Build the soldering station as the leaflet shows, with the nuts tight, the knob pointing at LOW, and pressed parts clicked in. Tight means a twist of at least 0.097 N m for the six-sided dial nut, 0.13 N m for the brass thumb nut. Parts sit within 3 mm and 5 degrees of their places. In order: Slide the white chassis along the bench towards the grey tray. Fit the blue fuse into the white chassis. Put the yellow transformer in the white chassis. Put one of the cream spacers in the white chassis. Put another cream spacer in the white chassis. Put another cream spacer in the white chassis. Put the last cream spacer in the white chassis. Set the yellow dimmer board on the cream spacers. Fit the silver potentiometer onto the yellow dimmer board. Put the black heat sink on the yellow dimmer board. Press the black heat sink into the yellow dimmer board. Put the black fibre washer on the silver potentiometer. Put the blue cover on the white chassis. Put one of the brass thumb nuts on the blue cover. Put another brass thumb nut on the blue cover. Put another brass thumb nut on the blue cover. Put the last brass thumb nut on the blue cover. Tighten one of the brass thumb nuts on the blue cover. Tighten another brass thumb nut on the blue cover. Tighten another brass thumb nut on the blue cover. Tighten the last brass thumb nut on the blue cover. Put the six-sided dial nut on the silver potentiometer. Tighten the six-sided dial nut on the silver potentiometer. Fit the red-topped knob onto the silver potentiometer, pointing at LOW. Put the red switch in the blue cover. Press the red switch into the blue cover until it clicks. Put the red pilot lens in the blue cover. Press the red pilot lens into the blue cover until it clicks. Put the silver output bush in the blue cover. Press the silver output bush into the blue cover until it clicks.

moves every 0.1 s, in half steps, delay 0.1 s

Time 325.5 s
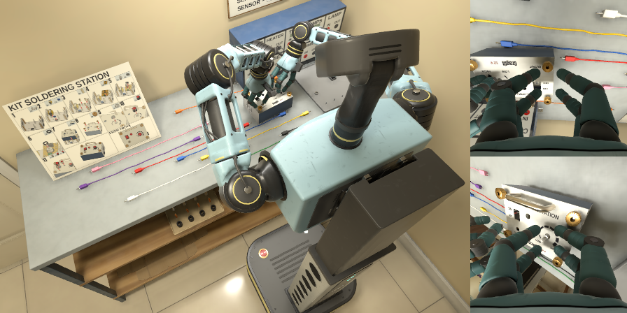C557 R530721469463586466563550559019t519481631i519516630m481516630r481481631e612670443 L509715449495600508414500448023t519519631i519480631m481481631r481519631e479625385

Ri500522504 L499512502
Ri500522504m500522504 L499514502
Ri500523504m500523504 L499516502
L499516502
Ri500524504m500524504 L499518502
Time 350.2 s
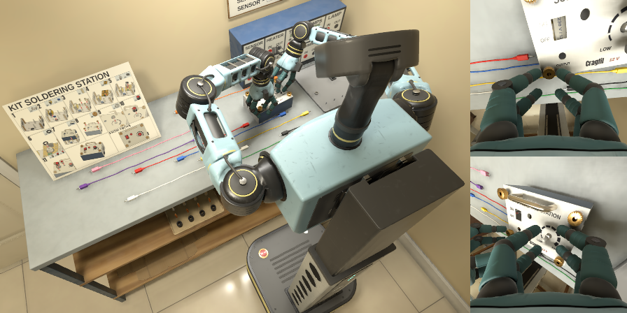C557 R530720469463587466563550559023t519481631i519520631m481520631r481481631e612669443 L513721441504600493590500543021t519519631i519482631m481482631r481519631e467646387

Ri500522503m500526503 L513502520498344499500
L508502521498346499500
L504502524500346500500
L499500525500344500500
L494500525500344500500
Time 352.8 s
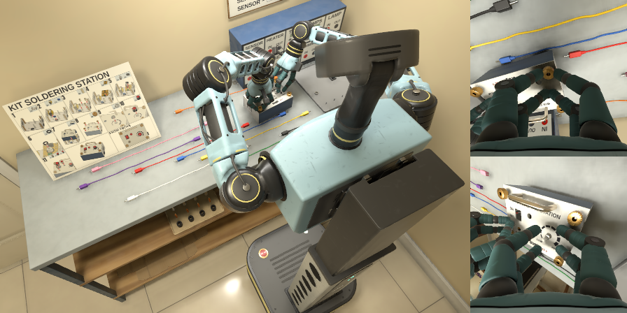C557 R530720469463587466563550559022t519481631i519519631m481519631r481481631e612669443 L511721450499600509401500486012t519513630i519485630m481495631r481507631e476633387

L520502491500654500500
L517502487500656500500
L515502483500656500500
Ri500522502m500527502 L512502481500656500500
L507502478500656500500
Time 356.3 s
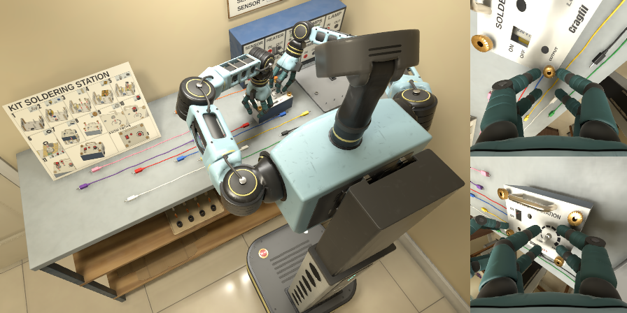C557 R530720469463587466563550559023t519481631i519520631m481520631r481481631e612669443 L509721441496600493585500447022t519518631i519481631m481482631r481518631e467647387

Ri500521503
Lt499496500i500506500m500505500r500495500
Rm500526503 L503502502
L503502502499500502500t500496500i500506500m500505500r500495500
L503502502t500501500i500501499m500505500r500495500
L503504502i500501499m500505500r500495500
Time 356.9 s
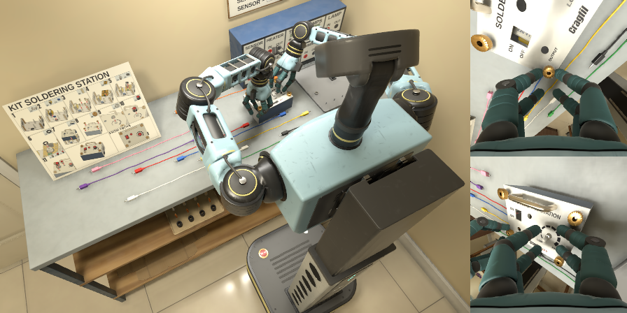C557 R530720469463587466563550559023t519481631i519520631m481520631r481481631e612669443 L509721441496600493585500447015t518515631i519484632m481486631r481514631e467647387

Lm500505500r500495500
L502504501m500505500r500495500
Lm500505500r500495500
L500504500500502500500t500499500i500503499m500501499r500499499
L499504502500512500500t500489496i500519492m500516491r500484491
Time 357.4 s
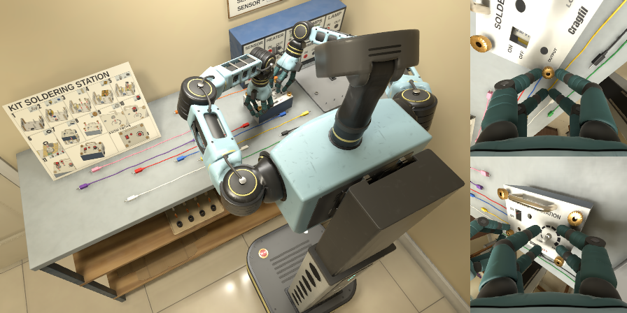C557 R530720469463587466564550559023t519481631i519520631m481520631r481481631e612669443 L509721441495600492585500447018t519517631i519483631m481493631r481507631e467647387

L498504503500524500500t500478489i500534481m500530479r500470479
L497502505500540500500t500474484i500542470m500537469r500463469
L496502507500552500500t500475485i500540471m500536470r500464470
L495502508498562499500t500476487i500541471
Rm500526504 L495502508498564499500i500540471
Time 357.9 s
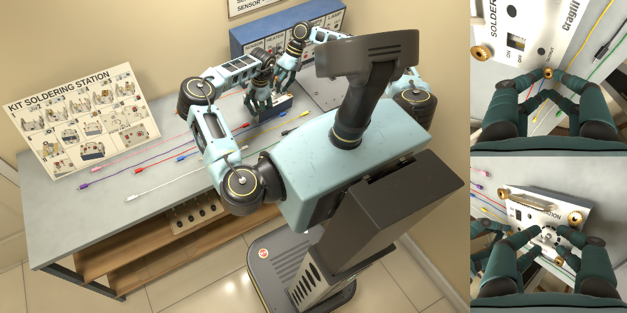C557 R530720469463587466564550559023t519481631i519520631m481520631r481481631e612669443 L509722442493600494575501433010t519512629i519486630m481495629r481504629e467648387

L496502510498558499500r500465471
L497502508500548500500
Rm500526503 L499502506500532500500
hold
hold
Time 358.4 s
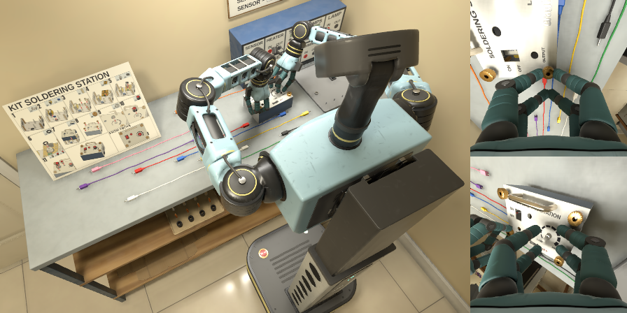C557 R530720469464587466563550559023t519481631i519520631m481520631r481481631e611669443 L508722443492600496547501412010t519512629i519486630m481495629r481504629e467648387

hold
hold
L502500504498514499500
Ri500520503 L501500506498522499500
L501502506500522500500
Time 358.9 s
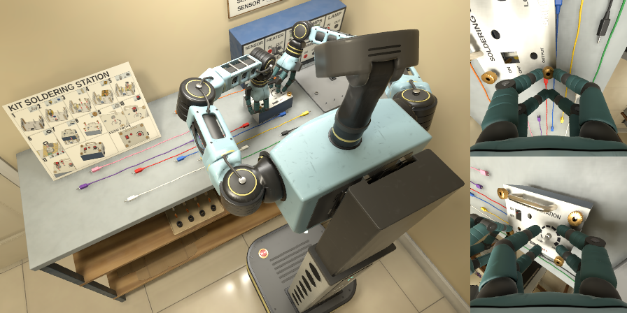C557 R530720469464587466563550559023t519481631i519520631m481520631r481481631e611669443 L508722443492600497543501410010t519512629i519486630m481495629r481504629e467648387

hold
hold
hold
hold
L502500504498508499500t499482491i501532481m500529480r500471480
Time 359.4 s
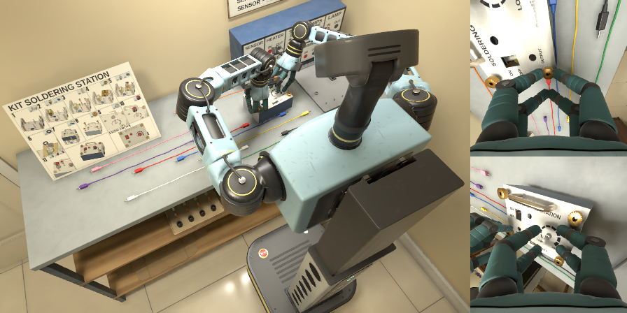C557 R530720469464587466563550559023t519481631i519520631m481520631r481481631e612669443 L507722443491600498535501406010t519512629i519486630m481495629r481504629e467648387

L502500504498514499500t500494497i500512495m500511494r500489494
L501498506497520501500t500501500i500499500m500499500r500501500
L501498506499524502500t500503500i500497500m500497500r500503500
L500498504500524500500t500504500i500496500m500496500r500504500
L500498504500522500500
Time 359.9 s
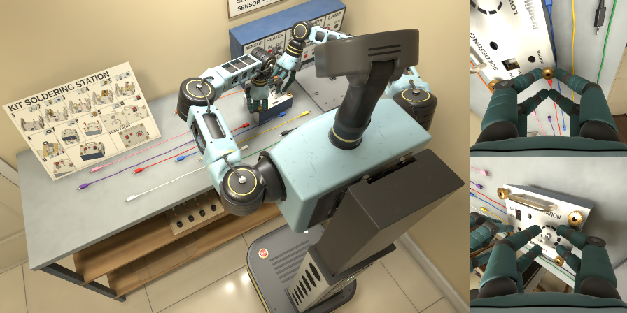C557 R530720469464587466563550559023t519481631i519520631m481520631r481481631e612669443 L508721444491600498527500404015t519514629i519483631m481493630r481507630e467648387

L498498503t500501500
Rm500525502 L498494503t500499501i500501500m500493501r500507501
L499490502t499500501i500501500m500492501r500508501
L501484503t499501501r500507501
L501482503t499502501i500499500m500496500r500505500
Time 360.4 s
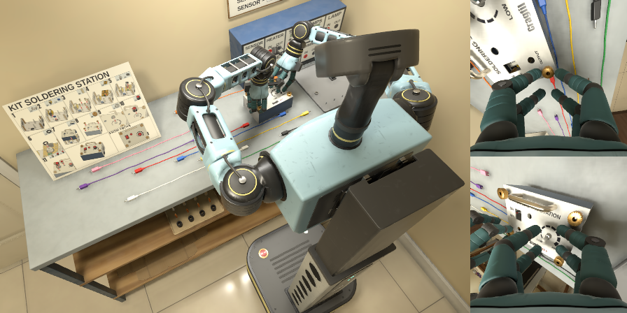C557 R530720469463587466563550559022t519481631i519520631m481519631r481481631e612669443 L507720444491600499518500402019t519516630i519482631m481486631r481514630e467648387

L501482503r500503500
L499486502m500498500
Ri500520503
hold
hold
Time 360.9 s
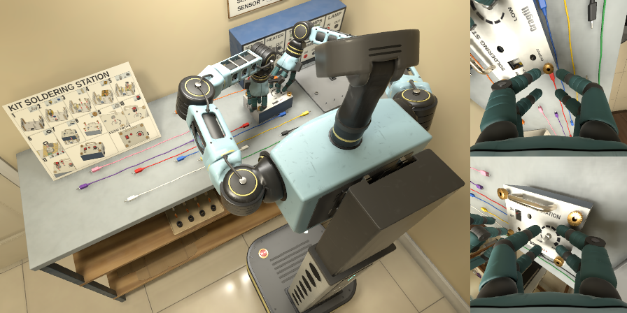C557 R530720469463587466563550559022t519481631i519519631m481519631r481481631e612669443 L508717444491600499517500402021t518518631i519481631m481481631r481519631e467646386

hold
L500498500
Rm500526503 L500492500
L501488503500494500500
L499486506500484500500t500501500r500501500
L498490511498466499500
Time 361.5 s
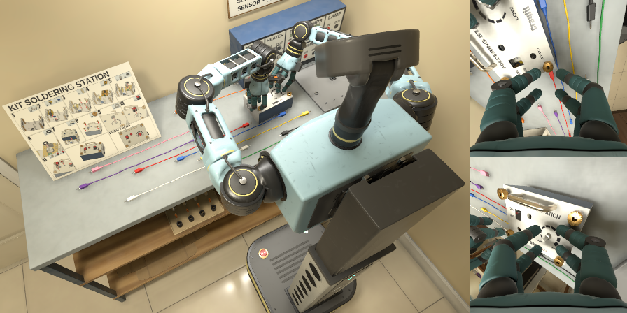C557 R530720469463587466563550559022t519481631i519519631m481519631r481481631e612669443 L507716444491600499519500402021t518518631i519481631m481481631r481519631e466646386

L498494515497448501500
L497498520496428500500
L495500523496412500500e529502514
L495502527496396500500
Ri500521503 L493502531496384500500
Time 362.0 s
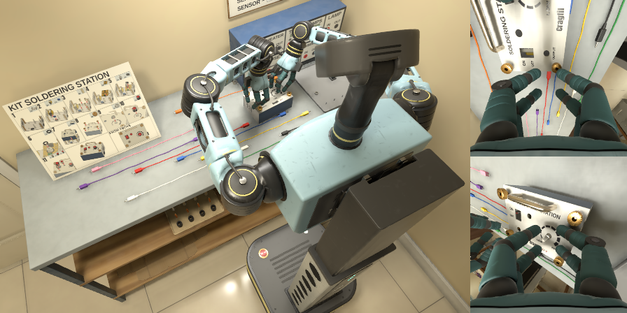C557 R530720469463587466563550559022t519481631i519519631m481519631r481481631e612669443 L507714447493599493558498419022t518519631i519481631m481481631r481520631e470646388

L493502534496374500500
L493500534495368497500
L493500534495364497500
L492500532496362495500
Rm500527503 L492502532498364496500
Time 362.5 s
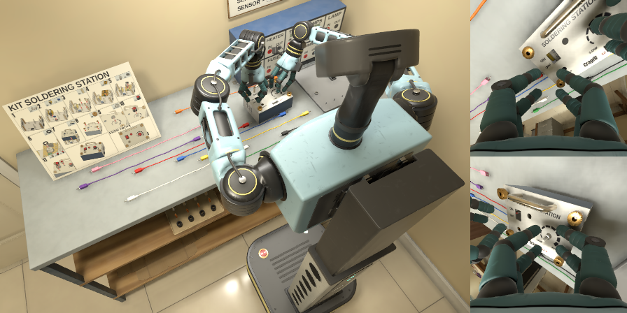C557 R530720469463587466563550559022t519481631i519519631m481519631r481481631e612669443 L506714453504599487600495493022t518519631i519481631m481481631r481520631e476649390

L492502532499370494500
L493502531500378496500
L493502526500386496500
L493502522500400496500
L495500520500416496500
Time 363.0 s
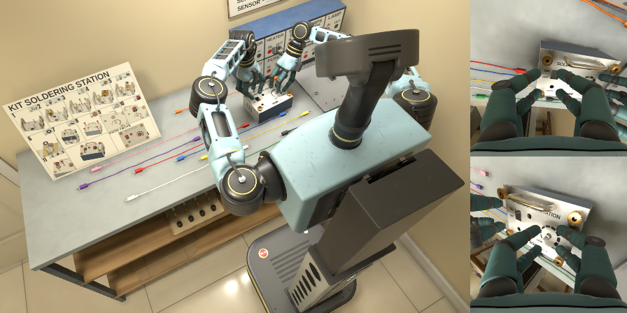C557 R530720469463587466563550559022t519481631i519519631m481519631r481481631e612669443 L505714459515599495570492571022t518519631i519481631m481481631r481520631e474650390

L497500517502436497500
L497500512501454498500
hold
hold
hold
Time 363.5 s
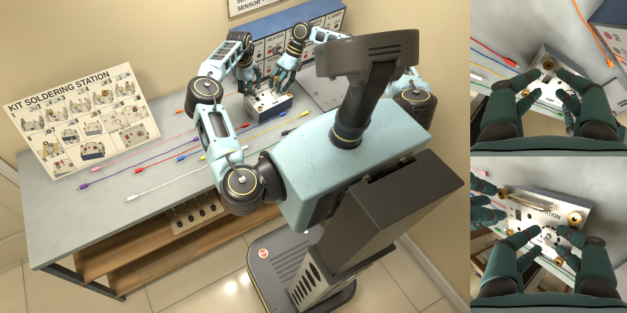C557 R530720469463587466563550559022t519481631i519519631m481519631r481481631e612669443 L504714462517598502539491591022t518519631i519481631m481481631r481520631e472649389

L499502502500498500500
hold
hold
L501512503
Ri500522503 L501524503t500496500i500504500m500504500r500496500
L502534504500502500500
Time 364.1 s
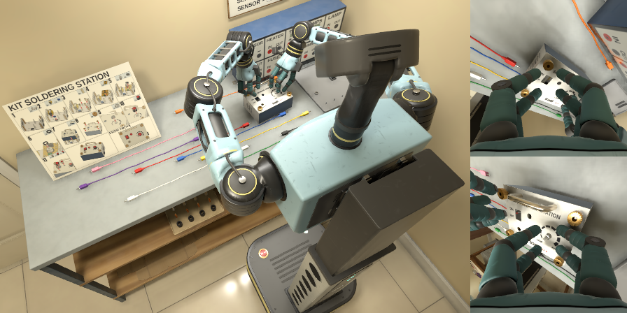C557 R530720469463587466563550559022t519481631i519519631m481519631r481481631e612669443 L504715462517598503538491592022t518519631i519481631m481481631r481520631e471649389

L502534504t500496500i500504500m500504500r500496500
L501526503t500496500i500504500m500504500r500496500
Lt500496500i500501500m500504500r500496500
Lt500501500i500499500m500504500r500496500
L499506502498504499500m500504500r500496500
